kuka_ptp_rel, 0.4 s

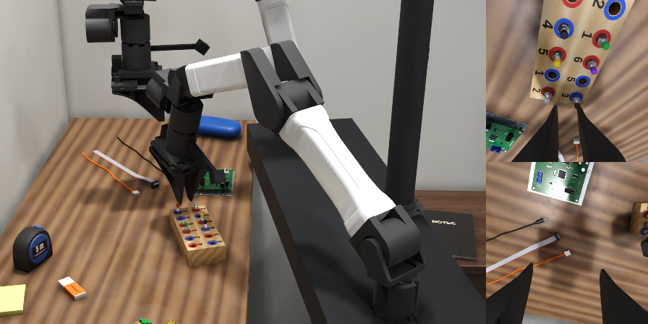R joints -3 15 94 70 89 -3, 359 -319 188, 1 1 -100, 1 100 1, 75. L joints 59 56 55 51 89 -2, 326 -152 69, 15 -27 -95, 88 47 0, 21. Camera 421 1232 784, -13 -90 -42, -99 15 0

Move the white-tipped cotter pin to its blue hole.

L: PTP_REL {A1 2.18, A2 -2.62, A3 7.19, A4 -4.87, A5 0.00, A6 0.59}
